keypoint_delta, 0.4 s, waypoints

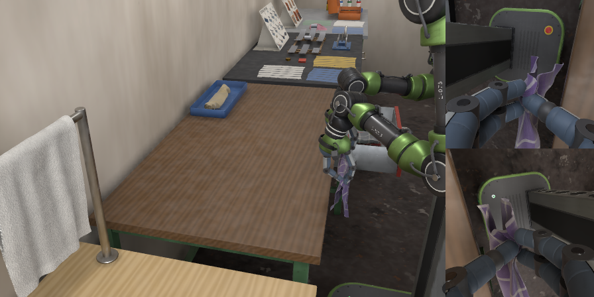R 407 668 1318, 33 94 -10, 88 -34 -32, 0, tips 0 -10 145, 12 3 146, -12 3 147. L 348 669 1122, 32 94 -10, -90 34 28, 0, tips 0 11 144, 12 -2 146, -12 -2 145. Base. Camera 1585, -1 45 89, 100 3 0

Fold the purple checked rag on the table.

R467507510487503505496502502t500512495i500491496m500489495 L466507510492502503493503503t500489495i500510495m500508496 B500500500
